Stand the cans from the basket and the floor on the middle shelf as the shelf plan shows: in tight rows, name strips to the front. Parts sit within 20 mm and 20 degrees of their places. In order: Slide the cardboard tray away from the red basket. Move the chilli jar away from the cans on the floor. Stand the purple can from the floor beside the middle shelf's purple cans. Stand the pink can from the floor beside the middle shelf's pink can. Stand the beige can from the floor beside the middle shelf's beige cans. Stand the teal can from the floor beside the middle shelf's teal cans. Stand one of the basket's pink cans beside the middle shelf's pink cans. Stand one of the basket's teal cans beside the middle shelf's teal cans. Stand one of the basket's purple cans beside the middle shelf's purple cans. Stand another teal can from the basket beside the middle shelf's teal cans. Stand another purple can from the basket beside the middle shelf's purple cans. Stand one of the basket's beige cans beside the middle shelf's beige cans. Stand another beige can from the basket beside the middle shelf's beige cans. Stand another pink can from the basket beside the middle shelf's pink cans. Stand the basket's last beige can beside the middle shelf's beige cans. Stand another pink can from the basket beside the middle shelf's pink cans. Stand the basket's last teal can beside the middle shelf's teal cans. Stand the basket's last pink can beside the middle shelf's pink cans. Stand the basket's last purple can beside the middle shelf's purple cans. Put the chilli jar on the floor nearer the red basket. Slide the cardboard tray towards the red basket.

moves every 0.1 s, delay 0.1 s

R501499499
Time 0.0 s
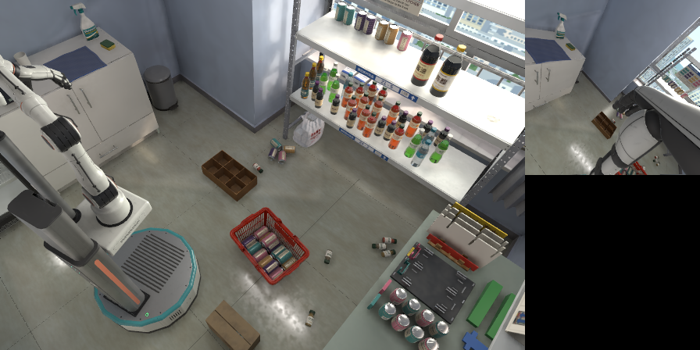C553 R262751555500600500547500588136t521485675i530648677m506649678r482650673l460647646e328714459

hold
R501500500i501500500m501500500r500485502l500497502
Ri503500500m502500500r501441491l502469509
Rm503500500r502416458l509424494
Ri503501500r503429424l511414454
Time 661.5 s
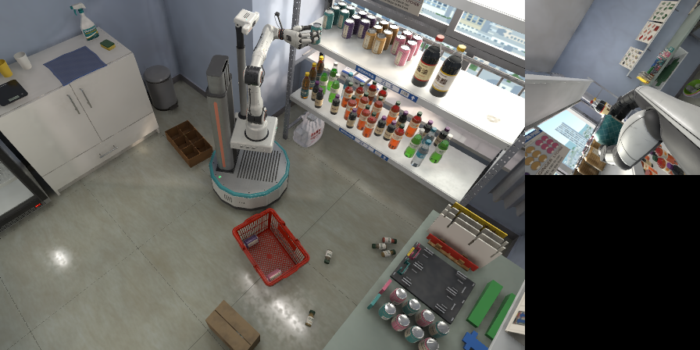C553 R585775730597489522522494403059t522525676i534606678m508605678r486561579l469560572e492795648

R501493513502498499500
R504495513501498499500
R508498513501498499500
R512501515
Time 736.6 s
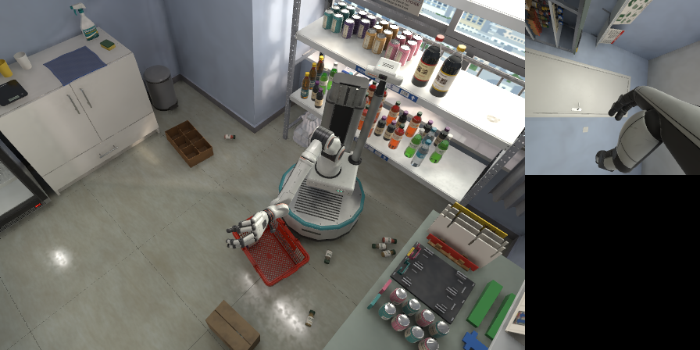C553 R466857431402513484506444418084t522514677i534619678m509619678r486557594l469556584e579812543

R489537514491508485500
R491536514492508486500
R492537515492508487500
R493538516491508487500
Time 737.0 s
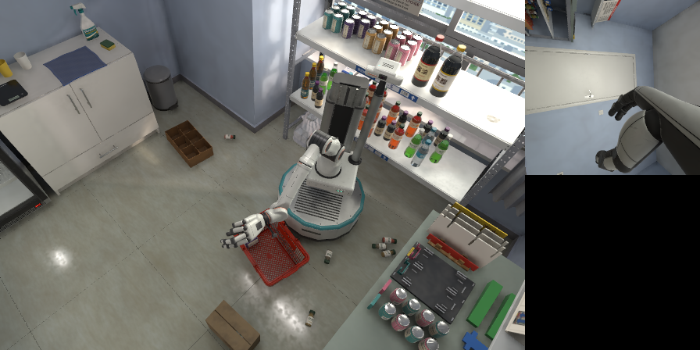C553 R461875437406533491484434426084t522514677i534619678m509619678r486557594l469556584e576815539

R493539517492509487500
R494539518492509487500
R496538517492509487500
R497539518491510488500
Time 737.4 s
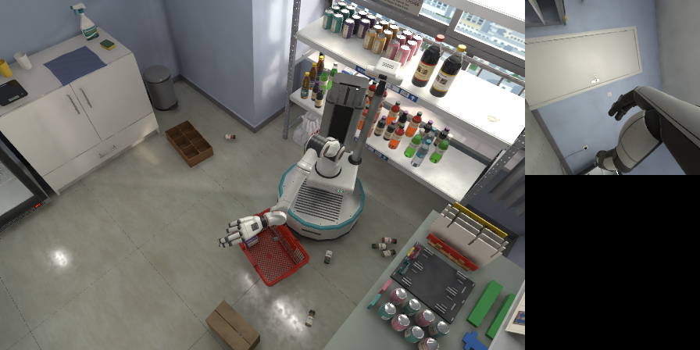C553 R458893444414550496462430439084t522514677i534619678m509619678r486557594l469556584e574819536

R498539519491511488500
R499538519492511489500
R500538520492511489500
R502538520492512489500
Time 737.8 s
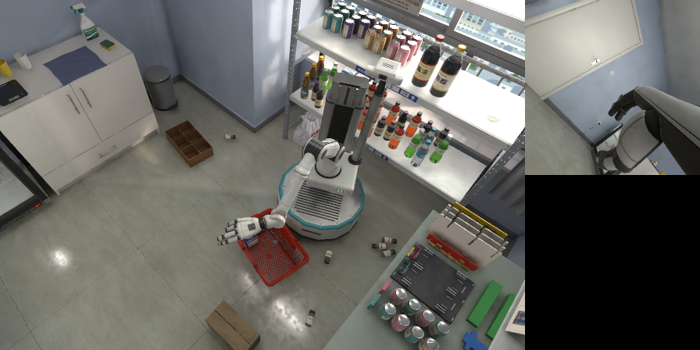C553 R458912453424565500441432456084t522514677i534619678m509619678r486557594l469556584e571823533

R503539521492512489500
R504538521493512490500
R505538522493513491500
R507537521493513491500
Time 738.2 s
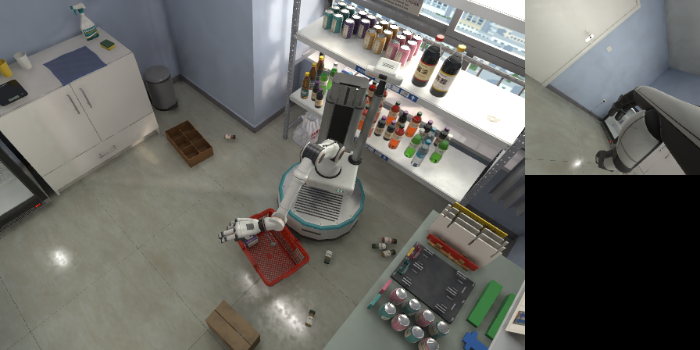C553 R459930462436577504425438477084t522514677i534619678m509619678r486557594l469556584e568828530

R508538522493513491500
R508537522493513491500
R509538523493514492500
R511537523493514492500
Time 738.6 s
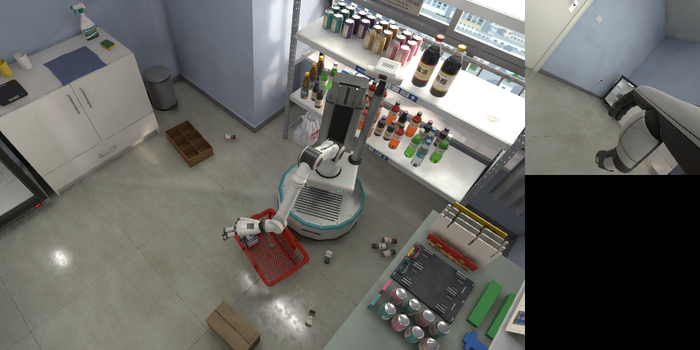C553 R463948472448585505415448500084t522514677i534619678m509619678r486557594l469556584e566833527

R512537523494515492500
R513536523494515493500
R514536523494515494500
R515536524495515494500
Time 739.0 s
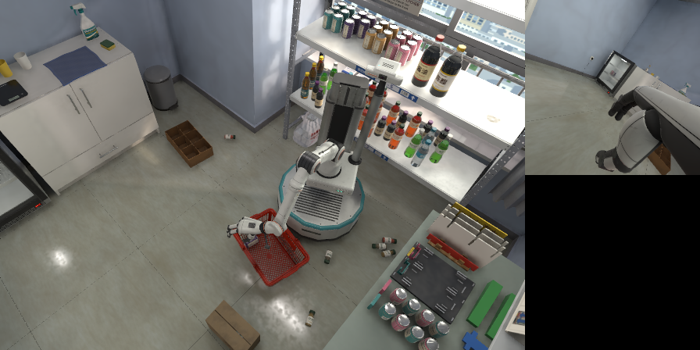C553 R469965482459591505412459525084t522514677i534619678m509619678r486557594l469556584e564839524

R515535524495515494500
R516535524495515494500
R517535523496515495500
R518536523496516495500
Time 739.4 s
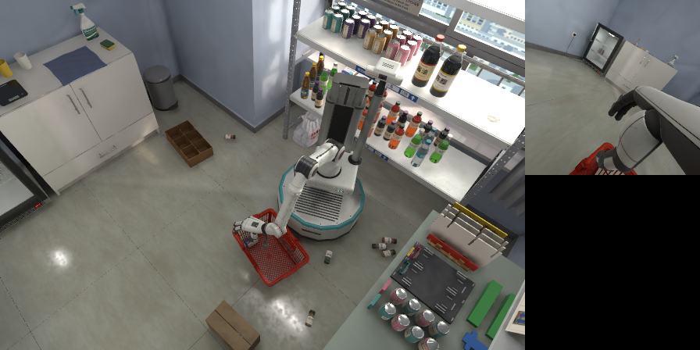C553 R477982493468595506418470548084t522514677i534619678m509619678r486557594l469556584e561846521

R518535523496516496500
R518535523497515496500
R518535521497514496500
R518536520497514497500
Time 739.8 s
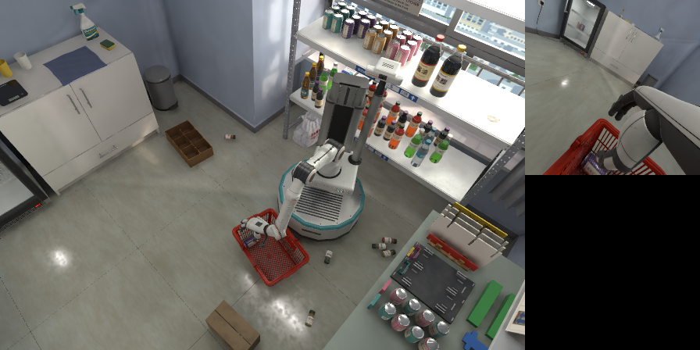C553 R485998502475597506430478568084t522514677i534619678m509619678r486557594l469556584e559855519

R516537518498513498500
R512539516499511498500
R508541512499508498500
R502541508
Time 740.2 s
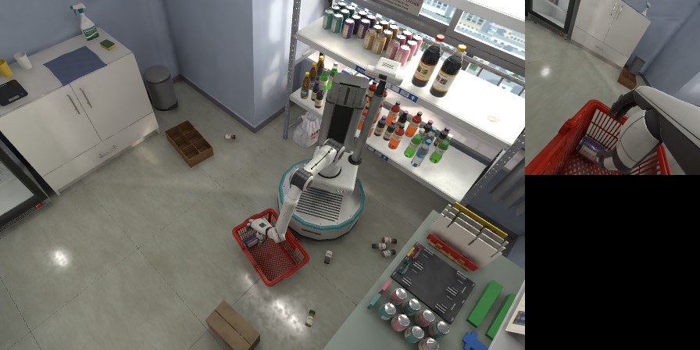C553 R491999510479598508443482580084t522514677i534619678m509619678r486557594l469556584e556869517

R498539504
R497531502500500500500
R497521501
R498510500499500500500
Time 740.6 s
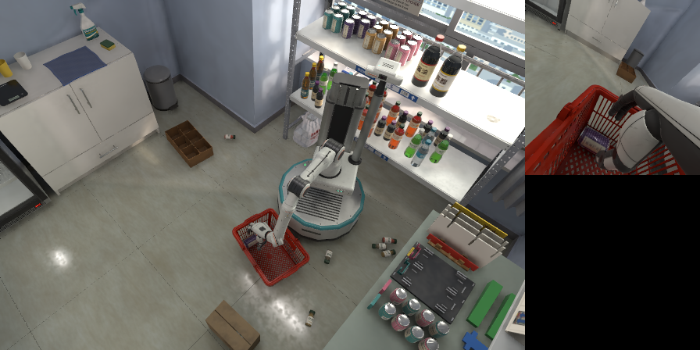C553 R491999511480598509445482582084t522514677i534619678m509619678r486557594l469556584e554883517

hold
hold
hold
hold
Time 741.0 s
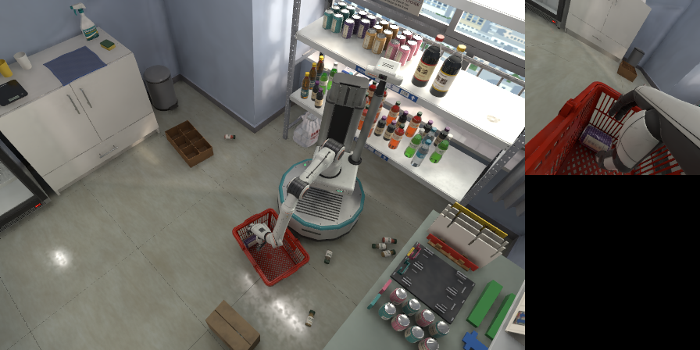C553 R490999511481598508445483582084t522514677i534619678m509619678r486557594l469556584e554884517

hold
R500500500
R500500499
hold
hold
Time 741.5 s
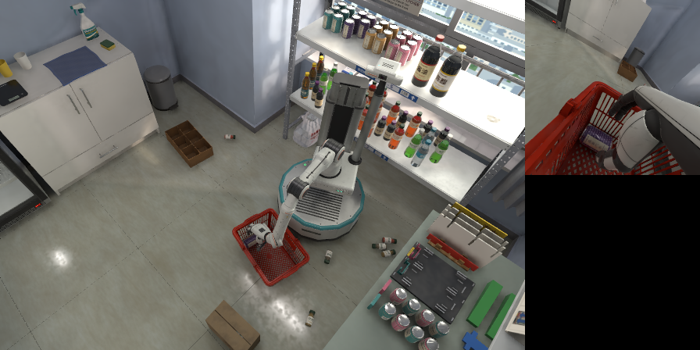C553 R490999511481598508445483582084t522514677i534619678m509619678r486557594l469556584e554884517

hold
R498508500
R496517500
R496525501
R495529500
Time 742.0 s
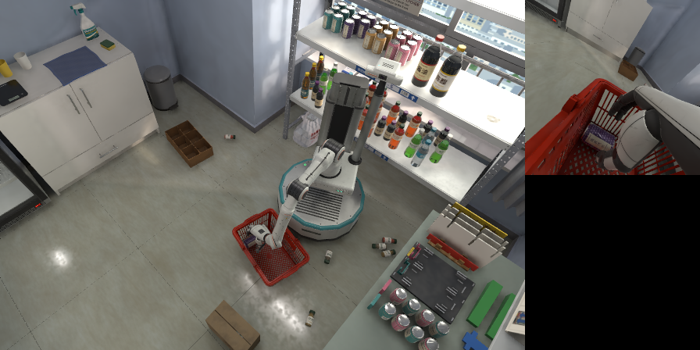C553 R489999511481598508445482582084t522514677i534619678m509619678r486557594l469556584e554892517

R496531500
R496529500
R498524501
R499519501
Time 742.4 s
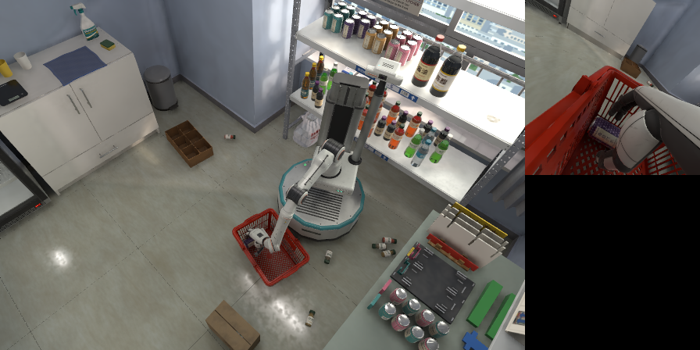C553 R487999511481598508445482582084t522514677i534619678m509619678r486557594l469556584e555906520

R500515500
R500512500
R500510500
R500508500
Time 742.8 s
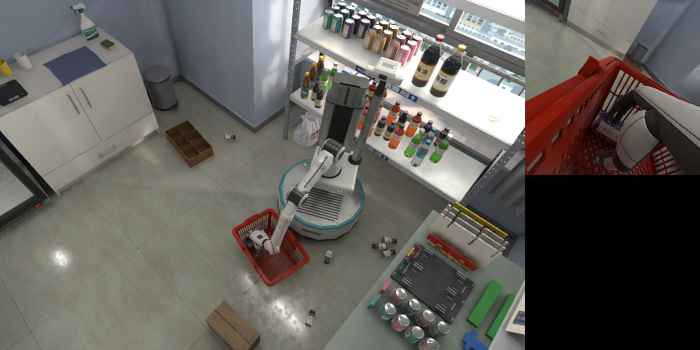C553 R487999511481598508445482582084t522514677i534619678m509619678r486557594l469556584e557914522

R503505497
R506504493
R507504490
R508503489m499495500
